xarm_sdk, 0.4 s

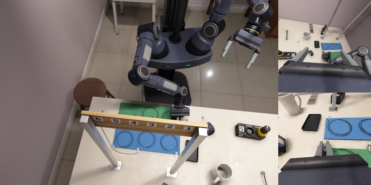R 570 -54 781, 81 -6 -58, -8 -100 0, 9. L 446 148 1247, 64 -49 -60, -42 -87 26, 110. Base. Camera 979 -308 1957, -50 2 -87, 8 100 -3
right.set_servo_cartesian([570.2, -54.4, 780.5, -179.7, -54.3, -4.6])
right.set_gripper_position(71)
left.set_servo_cartesian([446.1, 147.6, 1247.5, 156.4, -49.4, -7.5])
left.set_gripper_position(850)
base.move(0.0, 0.0, 0.0)

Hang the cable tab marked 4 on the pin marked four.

right.set_servo_cartesian([572.8, -57.7, 824.3, -185.4, -57.4, 1.4])
right.set_gripper_position(0)
left.set_servo_cartesian([446.0, 147.6, 1247.6, 156.5, -49.5, -7.5])
